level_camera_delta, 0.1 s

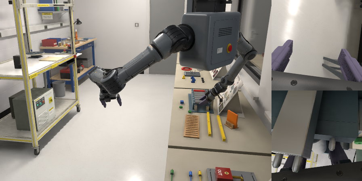R 529 760 2011, -63 71 32, -16 29 -94, 43. L -153 615 1595, 22 85 48, 97 -16 -15, 94. Base. Camera 1657, 0 31 95, 100 0 0

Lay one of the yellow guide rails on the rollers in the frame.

R500497500500500500507 B500500500
